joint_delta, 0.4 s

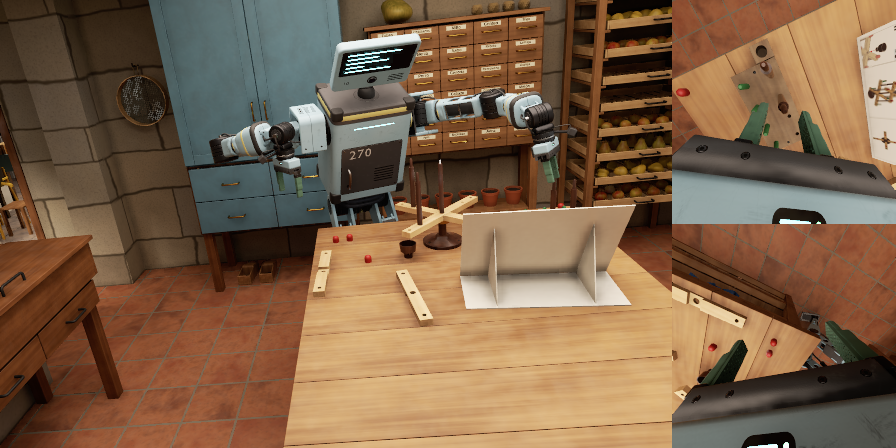R joints 12 88 26 135 99 -102 -65, 313 -394 1027, 0 0 -100, -94 -34 0, 110. L joints 124 35 -106 48 -87 79 -132, 691 414 1019, 21 14 -97, 57 -82 0, 44. Torso joints 436. Base. Camera 2060 -695 1567, -90 23 -36, 29 95 -11

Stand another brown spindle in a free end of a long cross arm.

R500502499499501502500500 L475495500489496477498500 B500500500
